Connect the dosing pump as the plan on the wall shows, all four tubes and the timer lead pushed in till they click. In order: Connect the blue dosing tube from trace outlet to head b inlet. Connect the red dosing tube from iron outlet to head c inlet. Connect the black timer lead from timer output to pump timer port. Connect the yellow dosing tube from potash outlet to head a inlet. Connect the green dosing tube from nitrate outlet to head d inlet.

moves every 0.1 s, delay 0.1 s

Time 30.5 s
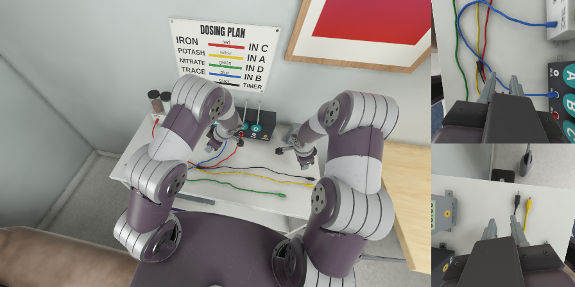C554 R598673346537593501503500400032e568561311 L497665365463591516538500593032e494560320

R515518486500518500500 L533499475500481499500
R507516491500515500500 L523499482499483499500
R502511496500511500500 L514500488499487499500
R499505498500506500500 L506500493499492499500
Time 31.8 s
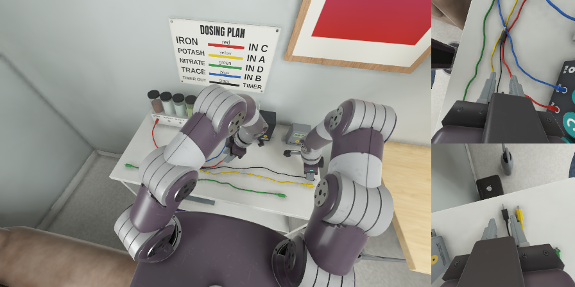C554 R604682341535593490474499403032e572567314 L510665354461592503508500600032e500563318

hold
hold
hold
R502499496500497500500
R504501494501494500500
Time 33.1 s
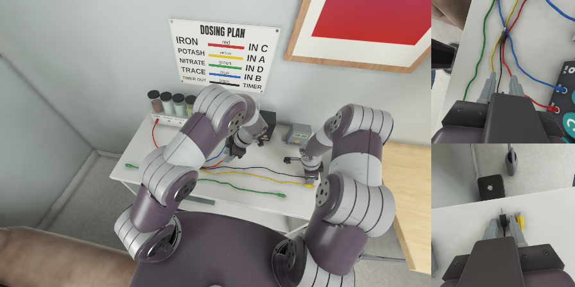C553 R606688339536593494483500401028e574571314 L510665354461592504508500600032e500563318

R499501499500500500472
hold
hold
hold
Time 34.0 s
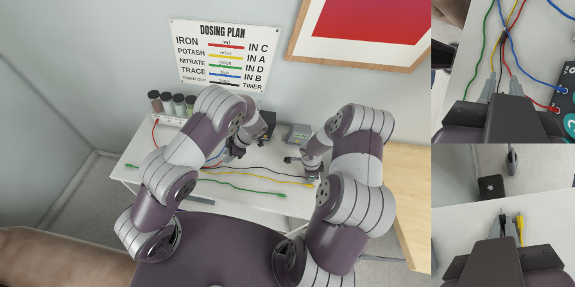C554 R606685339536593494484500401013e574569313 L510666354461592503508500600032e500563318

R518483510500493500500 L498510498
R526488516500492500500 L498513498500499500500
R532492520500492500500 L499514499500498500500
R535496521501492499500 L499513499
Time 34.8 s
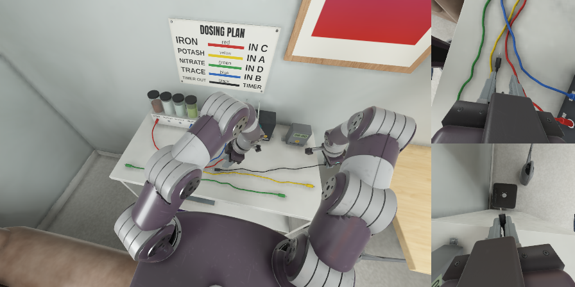C554 R631680354536593503509500400013e586574313 L509677354461592501504500600032e503571322

R510498507500495499500 L499503499
R504498503 L499501499
R500499500500499500500
hold
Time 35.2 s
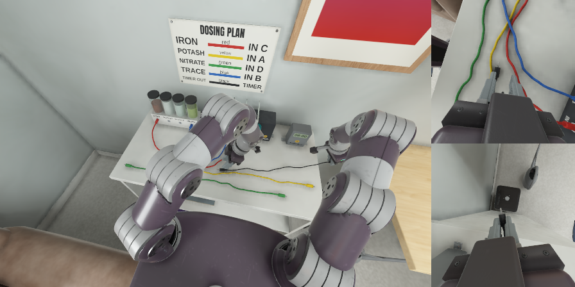C554 R634680356536593505514500401013e588575313 L509679353460592501504500600032e503571322

hold
L487502497500499499488
L476506494500498499500
L476508493
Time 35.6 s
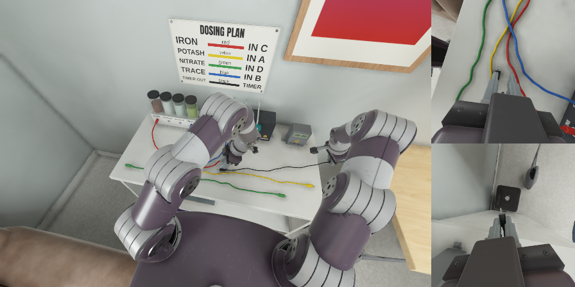C554 R634680356536593505514500401013e588575313 L506680353461592501503500600020e502571323

L480510494
L488512496
L496512498
L500507497
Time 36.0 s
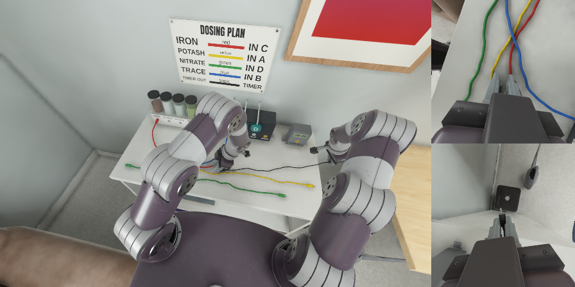C554 R634680356536593505514500401013e588575313 L499685351461592500502501600020e499572325

L502502496501500500506
L507500496
L513500497
L517500499
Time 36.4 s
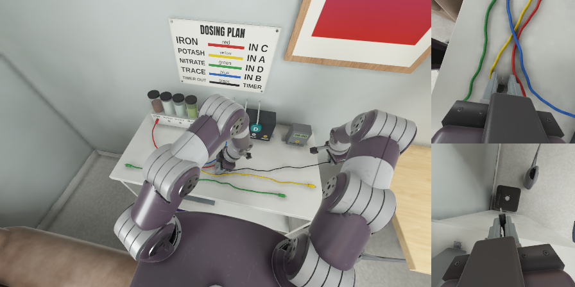C554 R634680356536593505514500401013e588575313 L503686350461592501502500600026e502574324

L517500500
L511501500
L505501499
hold
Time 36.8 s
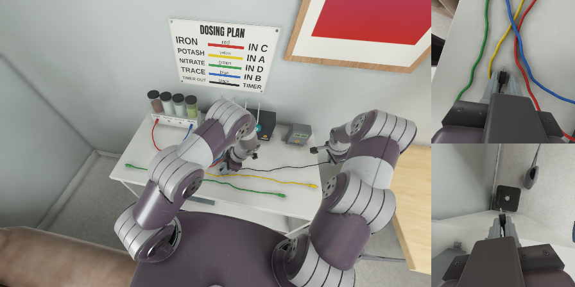C554 R634680356536593505514500401013e588575313 L508687350461592501502500600026e505576323

hold
hold
L499500499500500500474
hold
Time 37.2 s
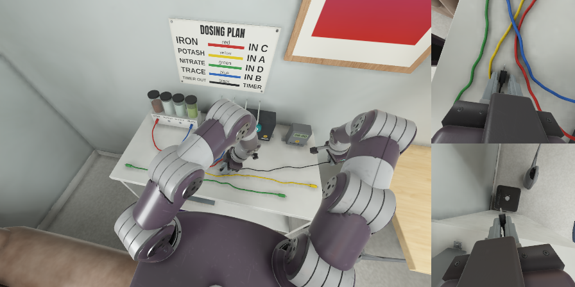C554 R634680356536593505514500401013e588575313 L509687350461592501502500600014e505576323

hold
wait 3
R498493501501497500500 L499490500499503500500
R496487502501493500500 L500479501499507500500
R493483502500490500500 L503471504500512499500
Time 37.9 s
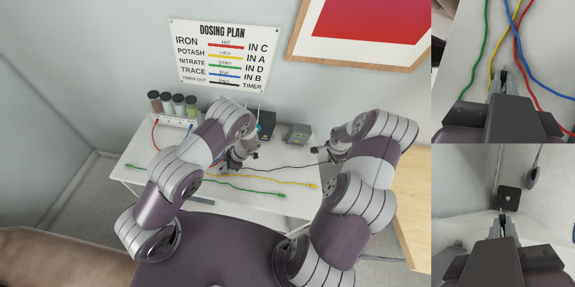C554 R633678357535593507519501402013e587573312 L509682350461592503507500600014e504572321

R491482503500488500500 L507468508500516500500
R490484504500487500500 L511472512500518500500
R490488505500487500500 L514480514500519500500
R490493505500487500500 L515489515500519500500
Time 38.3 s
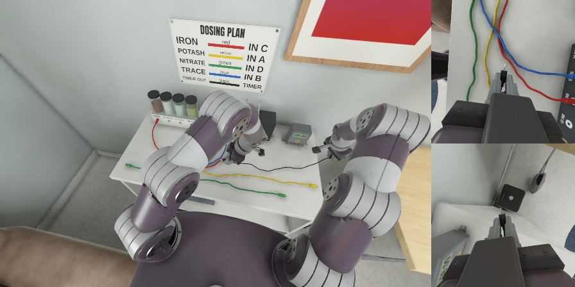C553 R630671359534593514538500407013e585567310 L514671355464592513534500594014e502565317

R489497505500488500500 L516495515501519500500
R489498505500488500500 L515498514501518500500
R489498504500487500500 L515499514500518499500
R489499504500487500500 L516499514500519499500
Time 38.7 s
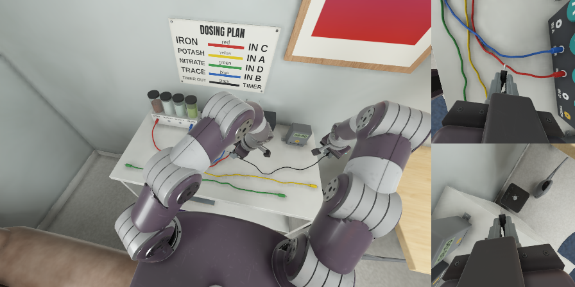C554 R625671361530593520555500417013e583565309 L521670362468592523559500581014e504566317

R489499505500487500500 L516499514501519499500
R489499504500487500500 L515499514501519500500
R489499504500487500500 L516499514500519500500
R489499505501487500500 L516499513500519499500
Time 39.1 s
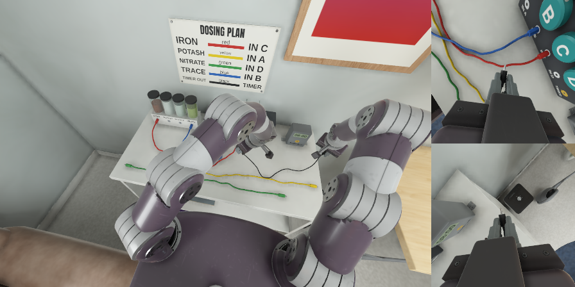C554 R622671363527593525569500428013e583564309 L528669367475592530578500563014e505568317

R489499504500488500500 L516500513500519499500
R489499504500488500500 L516499513500519499500
R488499504500487500500 L516499514500519499500
R488499504500487500500 L516499513501519499500
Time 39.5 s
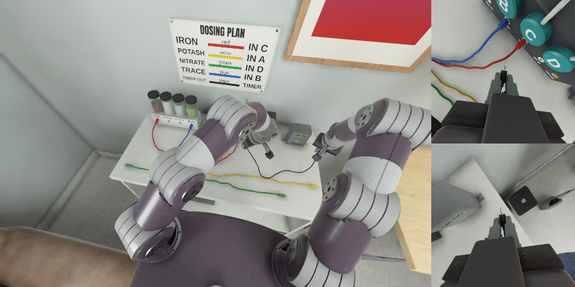C554 R617671366521593530582500442013e582564309 L536669374485592536593500537014e506570319

R489499504501487500500 L516499513501519499500
R489499504501487500500 L516499513500518500500
R489499504500487500500 L515499512500518500500
R489499503500487500500 L514499511500519499500
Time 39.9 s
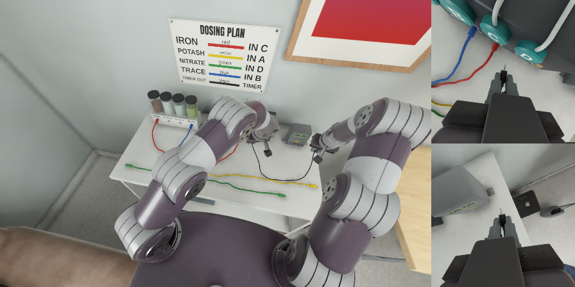C554 R613671368515593534591500460013e582563309 L543669380496592539600500509014e507572321

R491499503500487500500 L513499509500519499500
R493499502500489500500 L509499506500516499500
R495498501500491500500 L504499503500512499500
L501499501
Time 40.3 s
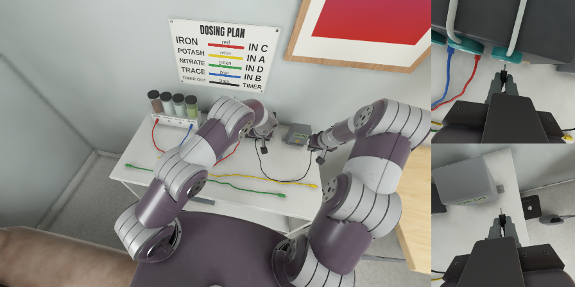C554 R609671369508593536598500478013e582564309 L549670383508592538598500481014e506574323

hold
L499499499500500500500
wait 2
R487501502 L512500497
R475504505 L525503495
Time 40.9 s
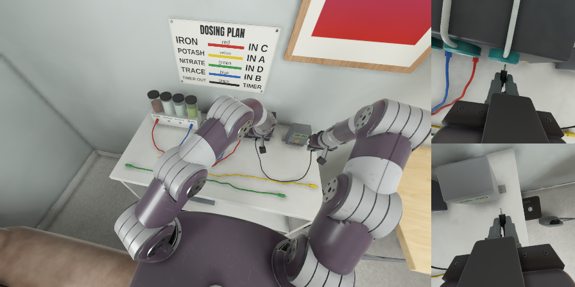C554 R609671370508593536598500479013e582564309 L550670384508592538598500480014e506574323

R474511510 L528511496501501500500
R478517513500499500500 L524517498
R487516511 L515516501
R495512507 L505513502
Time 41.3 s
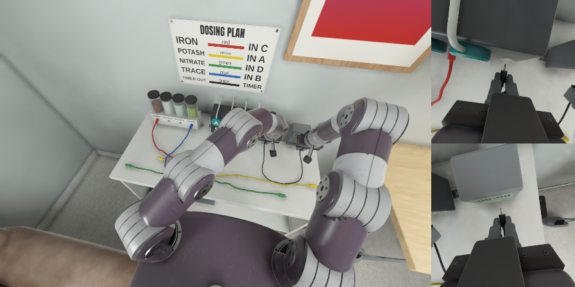C554 R598678374508593536598500479013e577568315 L562676382508592538598500479014e513585323

R499505504 L500506502
R500500503500500500500 L499501503
R500499503 L499499504
R500499504 L500499504
